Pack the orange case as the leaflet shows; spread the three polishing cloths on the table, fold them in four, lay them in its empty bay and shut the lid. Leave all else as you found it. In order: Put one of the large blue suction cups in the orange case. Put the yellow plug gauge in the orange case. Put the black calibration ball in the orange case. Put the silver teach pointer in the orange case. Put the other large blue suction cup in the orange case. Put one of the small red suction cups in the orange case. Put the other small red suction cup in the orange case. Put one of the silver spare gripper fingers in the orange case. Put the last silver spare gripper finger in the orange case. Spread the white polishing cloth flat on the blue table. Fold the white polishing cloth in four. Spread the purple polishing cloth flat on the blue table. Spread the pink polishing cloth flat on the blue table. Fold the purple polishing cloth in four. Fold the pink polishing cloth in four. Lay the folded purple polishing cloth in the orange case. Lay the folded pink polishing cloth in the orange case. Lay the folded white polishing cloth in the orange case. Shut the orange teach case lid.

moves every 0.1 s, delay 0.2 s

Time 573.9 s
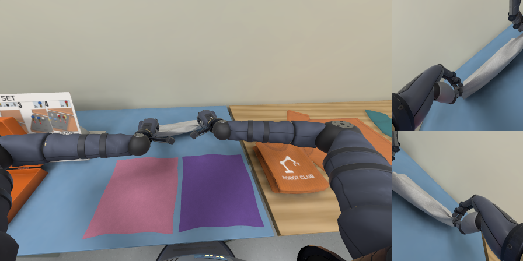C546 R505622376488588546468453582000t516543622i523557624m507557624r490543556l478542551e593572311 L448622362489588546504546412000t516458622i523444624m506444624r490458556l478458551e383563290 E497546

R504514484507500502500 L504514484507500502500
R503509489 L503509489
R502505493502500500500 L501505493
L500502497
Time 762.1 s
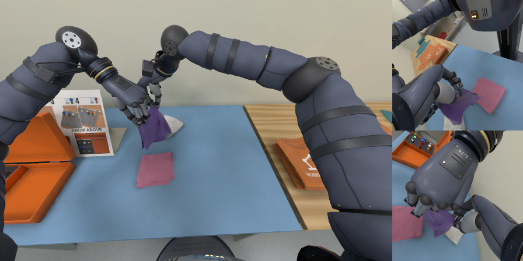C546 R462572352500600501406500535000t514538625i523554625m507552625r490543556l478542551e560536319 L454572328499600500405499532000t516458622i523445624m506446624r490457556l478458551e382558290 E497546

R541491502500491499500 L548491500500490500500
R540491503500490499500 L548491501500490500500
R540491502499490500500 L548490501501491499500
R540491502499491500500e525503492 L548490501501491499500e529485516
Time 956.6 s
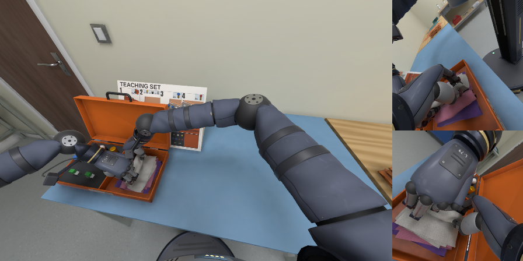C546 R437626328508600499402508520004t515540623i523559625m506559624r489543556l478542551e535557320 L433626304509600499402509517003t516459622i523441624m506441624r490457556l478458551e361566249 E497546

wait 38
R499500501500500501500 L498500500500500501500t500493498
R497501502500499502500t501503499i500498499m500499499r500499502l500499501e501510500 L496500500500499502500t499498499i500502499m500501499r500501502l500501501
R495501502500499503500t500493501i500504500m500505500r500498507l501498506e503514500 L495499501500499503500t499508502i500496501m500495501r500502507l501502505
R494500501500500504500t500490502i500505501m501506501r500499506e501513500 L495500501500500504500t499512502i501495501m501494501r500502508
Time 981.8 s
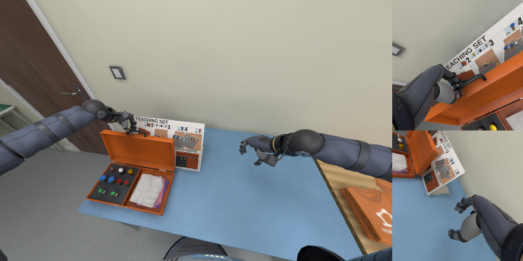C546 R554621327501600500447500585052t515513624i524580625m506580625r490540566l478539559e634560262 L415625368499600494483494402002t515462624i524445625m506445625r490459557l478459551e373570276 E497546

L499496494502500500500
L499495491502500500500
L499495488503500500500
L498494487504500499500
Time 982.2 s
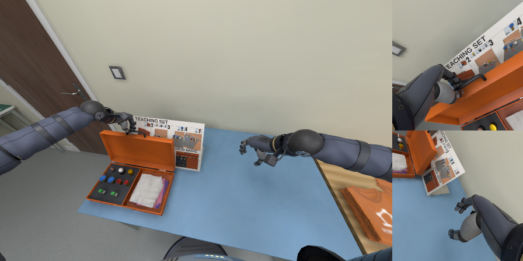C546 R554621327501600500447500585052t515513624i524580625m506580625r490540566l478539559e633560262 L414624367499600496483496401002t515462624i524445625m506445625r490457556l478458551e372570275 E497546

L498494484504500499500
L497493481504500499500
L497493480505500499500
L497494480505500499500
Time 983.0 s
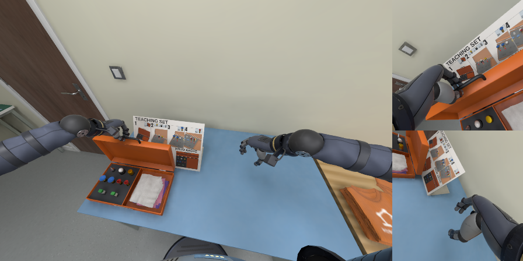C546 R554621327501600500447500585052t515513624i524580625m506580625r490540566l478539559e634560262 L412622353501600509484509402003t515462624i524445625m506445625r490457556l478458551e364567258 E497546

L497497479505500499500
L497498478505500499500
L497498478505500499500
L497499478505500499500
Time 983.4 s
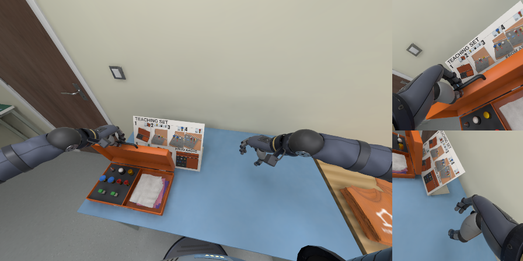C546 R554621327501600500447500585052t515513624i524580625m506580625r490540566l478539559e634560262 L410621345503599517484517403003t515463624i524445625m506445625r490457556l478458551e361565248 E497546

L497500479505500499500
L497500478505500499500
L498500482
L499498490502500500500
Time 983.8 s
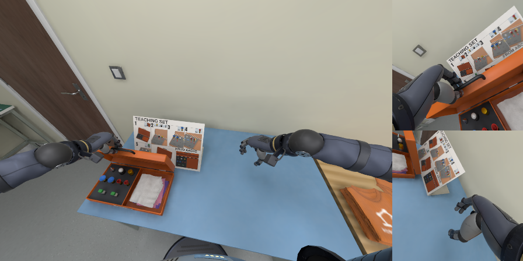C546 R554621327501600500447500585052t515513624i524580625m506580625r490540566l478539559e634560262 L409622336504597524484524404003t515463624i524445626m506444625r490457556l478458551e360561238 E497546

hold
hold
hold
L499499490502500500500
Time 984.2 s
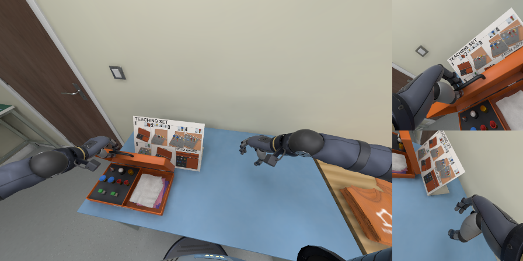C546 R554621327501600500447500585052t515513624i524580625m506580625r490540566l478539559e634560262 L409623333504596527484527405004t515463624i524444626m506444626r490457556l478458551e359559233 E497546

L498502482504500500500
L497504478505500499500
L497504478505500499500
L497505479505500499500
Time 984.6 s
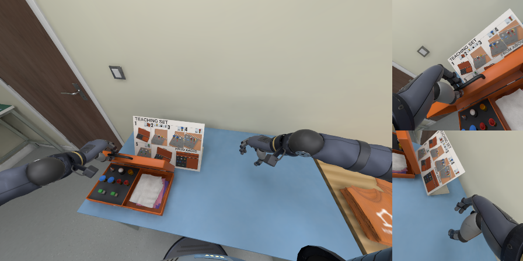C546 R554621327501600500447500585052t515513624i524580625m506580625r490540566l478539559e634560262 L408624329505595530484531406004t515463624i524444626m506444626r490457556l478458551e359557230 E497546

L497506479505500499500
L497507479505500499500
L497508479505500499500
L497509479505500499500
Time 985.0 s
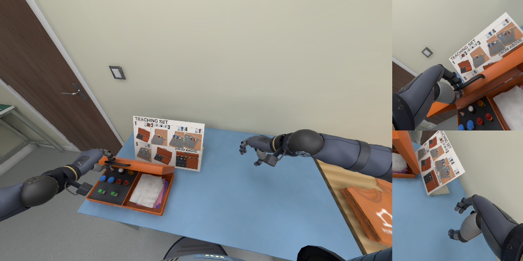C546 R554621327501600500447500585052t515513624i524580625m506580625r490540566l478539559e634560262 L407627322506593537485538409004t516463624i524444626m506444626r490457556l478458551e360554224 E497546

L497509479505500499500
L497510480505500499500
L497511481505500499500
L497511481505500499500
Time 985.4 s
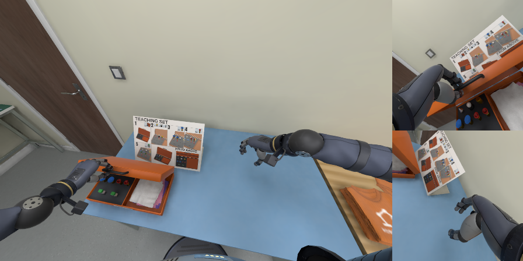C546 R554621327501600500447500585052t515513624i524580625m506580625r490540566l478539559e634560262 L405632315507589544485545412004t516463624i524444626m506444626r490457556l478458551e361553219 E497546

L498512481505500499500
L498513482504499499500
L498513482504500499500t500492498i498506498
L498514483505500499500
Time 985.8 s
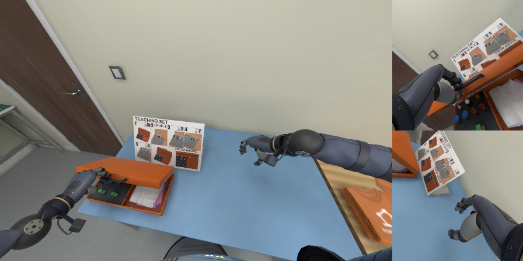C546 R554621327501600500447500585052t515513624i524580625m506580625r490540566l478539559e634560262 L404637308508586551486552416004t515463624i524444626m506444626r490457556l478458551e361554217 E497546

L498515483505500499500
L498516484505500499500
L498516485505500499500
L498516485505500499500t501490497
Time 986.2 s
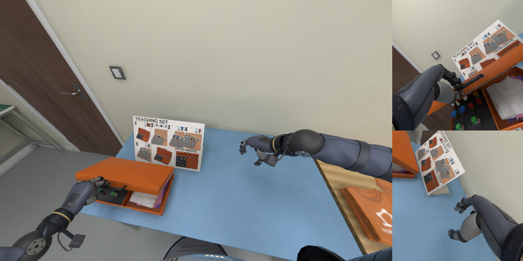C546 R554621327501600500447500585052t515513624i524580625m506580625r490540566l478539559e633560262 L403643303510582557487558419004t515463625i523444626m506444625r490457556l478458551e360555220 E497546

L498517485505500499500
L498518486504500500500
L498518487504500500500
L498518487505499499500e502519516
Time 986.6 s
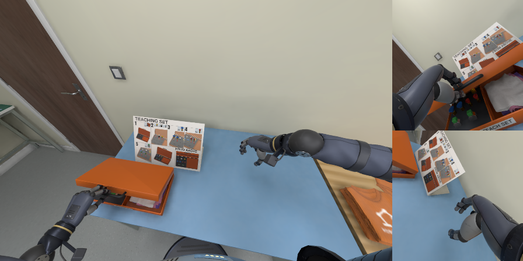C546 R554621327501600500447500585052t515513624i524580625m506580625r490540566l478539559e633560262 L403650298511577563488564424004t515463625i523444626m506444625r490457556l478458551e360560227 E497546

L499519488505499499500e503523514
L499519488505500500500
L499519489505500500500
L499520490505500499500
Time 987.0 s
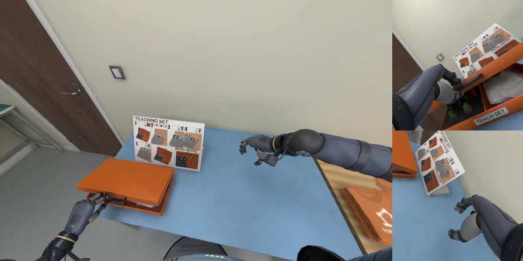C546 R554621327501600500447500585052t515513624i524580625m506580625r490540566l478539559e633560262 L402657294512572569489570429004t515463625i523445626m506444625r490457556l478458551e360568234 E497546

L499519491504500499500
L500512493
hold
hold
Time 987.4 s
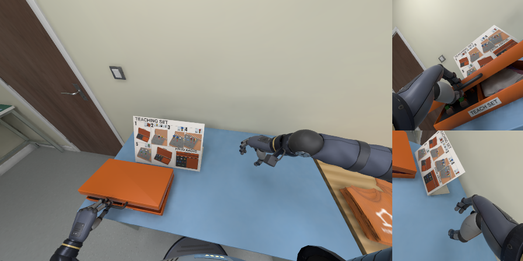C546 R554621327501600500447500585052t515513624i524580625m506580625r490540566l478539559e633560262 L402665292513567573489575434004t515463625i523445626m506444625r490457556l478458551e362578240 E497546

hold
L500506495502499500500
L499512494503499500500
L499515494503500500500
L499514495503500500500
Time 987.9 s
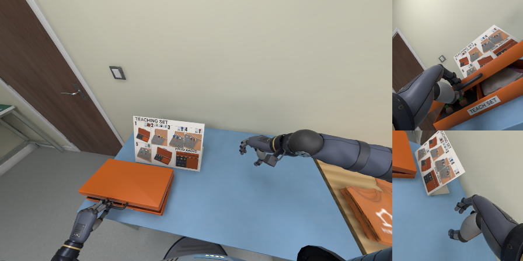C546 R554621327501600500447500585052t515513624i524580625m506580625r490540566l478539559e633560263 L402666291513566574490575435004t515463625i523445626m506444625r490457556l478458551e363580241 E497546

L500512495503500500500
L500510495502500500500
L500509496502500500500
L500509496502499500500e505513497
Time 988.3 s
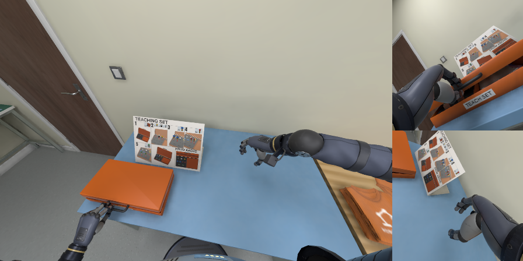C546 R554621327501600500447500585052t515513624i524580625m506580625r490540566l478539559e633560263 L401671290513562577490579439003t515463625i523445626m506444625r490457556l478458551e366588243 E497546

L500508496e504511496
L500506496501500500500
L500504497
L500503497
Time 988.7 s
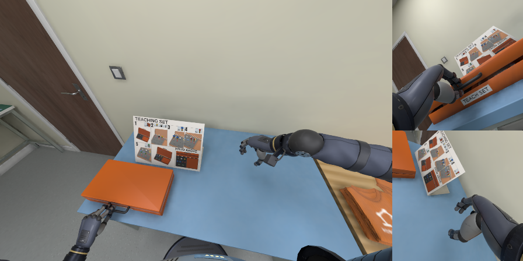C546 R554621327501600500447500585052t515513624i524580625m506580625r490540566l478539559e633560262 L401675290513560579490580441003t515463625i523445626m506444625r490457556l478458551e368592243 E497546

hold
hold
hold
L500502497m500503499
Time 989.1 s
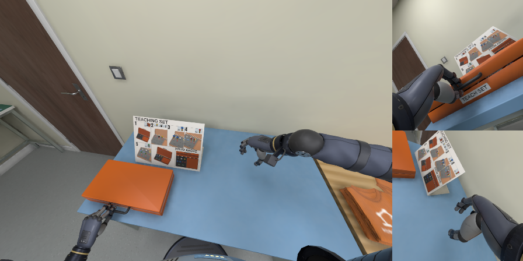C546 R554621327501600500447500585052t515513624i524580625m506580625r490540566l478539559e633560263 L401676290514559580490581442003t515463625i523445626m506444625r490457556l478458551e369594243 E497546

L500504497
L500504497
L500504497
hold
hold
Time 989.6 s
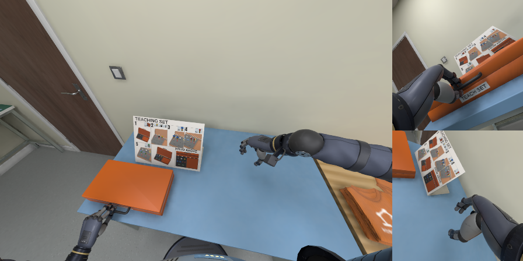C546 R554621327501600500447500585052t515513624i524580625m506580625r490540566l478539559e633560263 L401677290514559580490581442003t515462624i523445626m506444625r490457556l478458551e369595243 E497546

hold
Rt500497500i500503500m500503500 L500503498t501496499i500503499m500502499
L500503497t500501500i500501500m500501500
L500502497t500502500i500499500m500498500
Lt500504500i499498500m500497500
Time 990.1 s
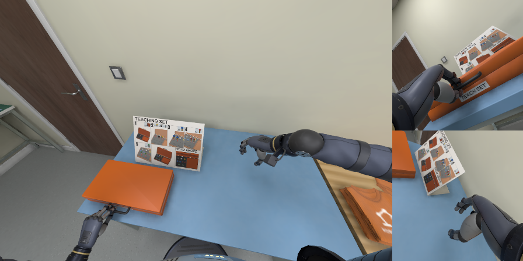C546 R554621327501600500447500585053t515513624i524580625m506581625r490540566l478539559e633560263 L401678290513559580490581442001t515460624i523444626m506444625r490457556l478458551e369595243 E497546

hold
hold
Rt501497500i500503500m500503500 Lt500504500i500497499m500497499r500501502l500501501
Lm500497499r500503503l501502505
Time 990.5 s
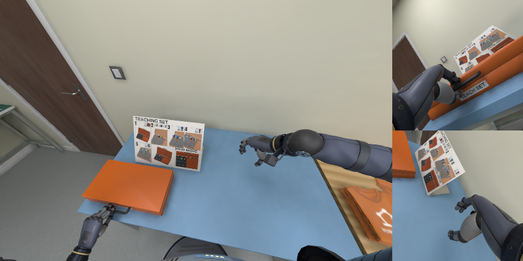C546 R554621327501600500447500585057t514511624i524582625m506583625r490540566l478539559e633560263 L401678289513559580490581442008t515463624i523441626m506441626r490457556l478458551e369596243 E497546

Rt500495500i500505500m500505500 L500499498t500506500i501495498m500494499r500502506
Li501496500m500496500r500501504l500501503
Rt500495500i500505500m500505500 L499498498t500505500i500496500m500496500l501502503
L499498498m500499500r500500502l501501503
